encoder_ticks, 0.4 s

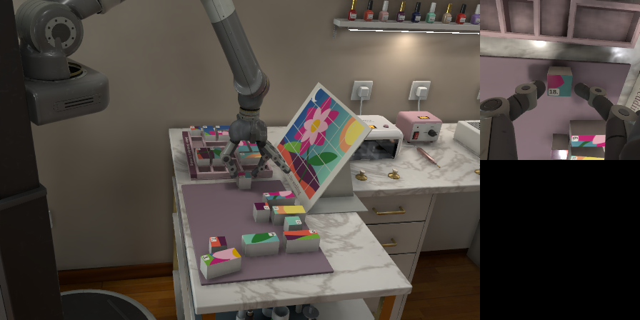R joints 2 57 -27 106 43 34 -41, 523 -211 64, 0 1 -100, 84 -54 0, 43, tips 0 -34 176, 30 125 157, 0 32 178, -30 125 157. Torso joints 868. Base. Camera -403 -1050 717, 66 61 -44, 70 -71 6
2076,2702,1745,3258,2539,2433,1578,43,0,-34,176,30,125,157,0,32,178,-30,125,157,868,0,0,2048

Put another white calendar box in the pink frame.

2086,2714,1756,3252,2551,2420,1573,33,0,-29,176,30,124,157,0,27,178,-30,125,157,869,0,0,2048
